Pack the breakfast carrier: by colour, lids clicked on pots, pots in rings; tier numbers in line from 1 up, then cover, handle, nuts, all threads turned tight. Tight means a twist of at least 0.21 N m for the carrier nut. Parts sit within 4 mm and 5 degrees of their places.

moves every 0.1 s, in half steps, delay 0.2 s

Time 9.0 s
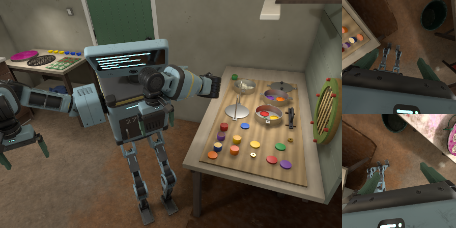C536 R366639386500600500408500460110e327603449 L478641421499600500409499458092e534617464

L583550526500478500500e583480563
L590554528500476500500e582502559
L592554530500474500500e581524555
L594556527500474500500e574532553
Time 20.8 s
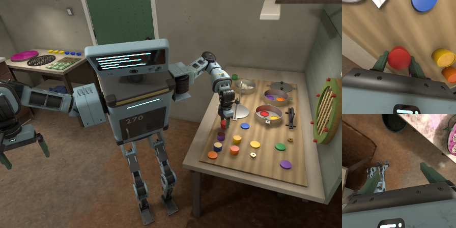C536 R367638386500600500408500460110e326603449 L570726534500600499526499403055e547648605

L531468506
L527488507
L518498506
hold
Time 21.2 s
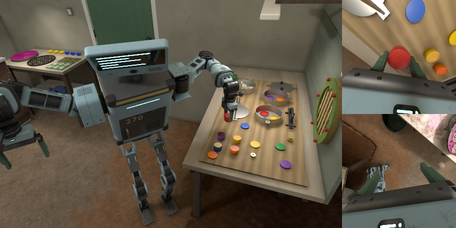C536 R367638386500600500408500460110e326603449 L576718535499600499526499403055e546647606

hold
hold
hold
L507500494500496500500
L517498485500492500500
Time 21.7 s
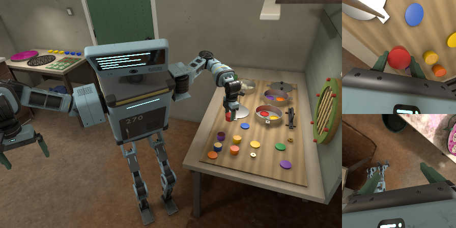C536 R367638386500600500408500460110e326603449 L576718536500600499526499403055e546647606

L534498472500484500500e535510476
L549500467500474500500e545512468
L562498467500468500500e548510463
L570498474500466500500e544506464
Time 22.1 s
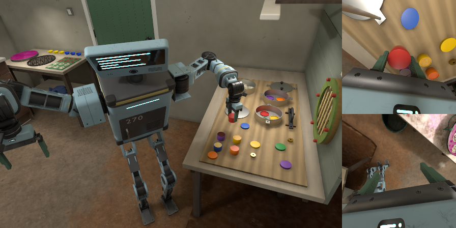C536 R367639386500600500408500460110e327603449 L583718531499600499538500407055e553649601

L573498487499466498500e534504471
L575498503499464498500e523506477
L577498519500464500500
L578498531500464500500
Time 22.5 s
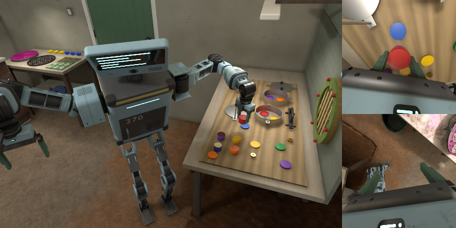C536 R367639386500600500408500460110e326603449 L599717528500600499561500421055e561650594

L577496542499464498500
L572498547500464500500e508504492
L569498552500464500500e508506492
L567498557502464499500e506504492
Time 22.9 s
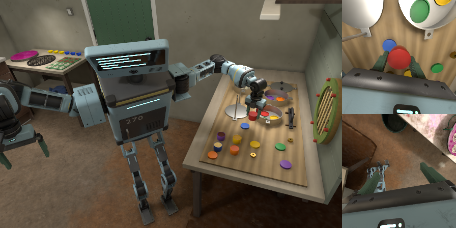C536 R367638386500600500408500460110e327603449 L616717536499600499580500440055e563650591

L562498562502464499500
L558498565500466500500
L557498570499466498500
L557500568501464498500
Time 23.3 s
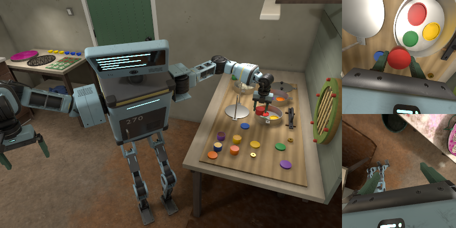C536 R367638386500600500408500460110e327604449 L630716549499600499593501464055e565650589

L554498563502468499500e519508478
L547498552500472500500
L532500537500480500500
L519500524502488499500
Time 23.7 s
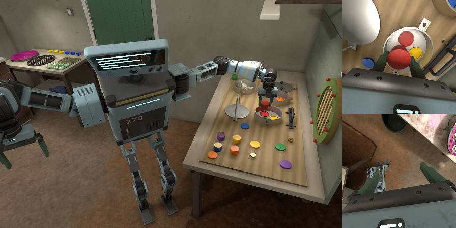C536 R367638386500600500408500460110e326603449 L642716563500600499599500488055e569651585

L509498510
hold
hold
hold
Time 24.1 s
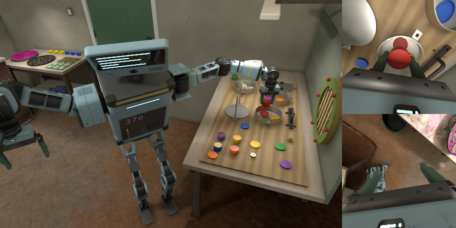C536 R367638386500600500408500460110e326603449 L645716566500600500600500493055e570651583

hold
L500512500
L502528501
L505548503498498499500
L507564502
L504560501499500498500
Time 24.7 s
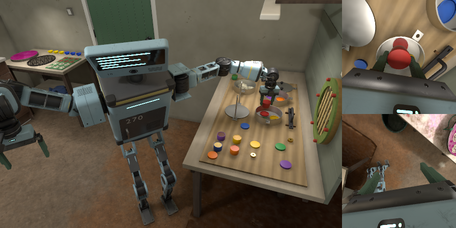C536 R367638386500600500408500460110e326603449 L645720567500600500600500493055e571652582

L502546499
L500532500
L500520500500500500511
L500510500
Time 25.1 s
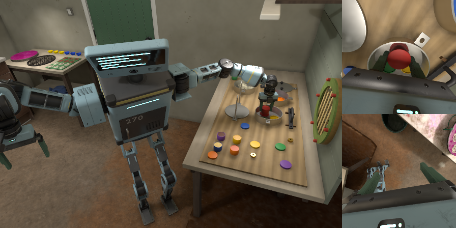C536 R367638386500600500408500460110e326603449 L646732567501600499600499494055e573653579

L500502500
hold
L498498501
L500488500
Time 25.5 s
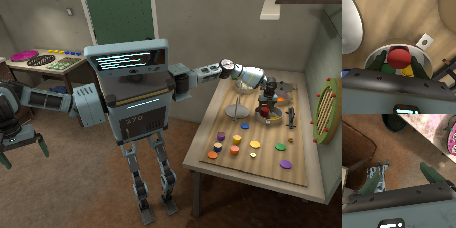C536 R367638386500600500408500460110e326603449 L646734567501600499600499494066e573653578

L499472498
L499458488e490502517
L497452474498498501500e491502513
L496466443496496499500
